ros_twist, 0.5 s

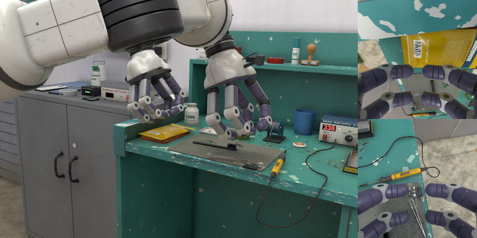R 821 -432 88, 16 -39 -91, -92 -39 0, 30, tips 29 -28 211, 29 28 211, -29 28 211, -29 -28 211. L 707 -133 72, 16 -39 -90, 92 38 0, 15, tips 29 21 211, 29 -20 210, -29 -21 210, -29 20 210. Camera 240 -1140 354, 45 86 -24, 89 -46 2

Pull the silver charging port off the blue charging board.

right_twist: {linear: {x: 0.040, y: -0.014, z: -0.100}, angular: {x: 0.00, y: 0.00, z: 0.00}}
right_gripper: {position: 0.030}
right_thumb: {thumb_x: 0.000, thumb_y: 0.000, thumb_z: 0.000}
right_index: {index_x: 0.000, index_y: 0.000, index_z: 0.000}
right_middle: {middle_x: 0.000, middle_y: 0.000, middle_z: 0.000}
right_ring: {ring_x: 0.000, ring_y: 0.000, ring_z: 0.000}
left_twist: {linear: {x: 0.000, y: 0.000, z: 0.000}, angular: {x: 0.00, y: 0.00, z: 0.00}}
left_gripper: {position: 0.016}
left_thumb: {thumb_x: 0.000, thumb_y: 0.000, thumb_z: 0.000}
left_index: {index_x: 0.000, index_y: 0.000, index_z: 0.000}
left_middle: {middle_x: 0.000, middle_y: 0.000, middle_z: 0.000}
left_ring: {ring_x: 0.000, ring_y: 0.000, ring_z: 0.000}
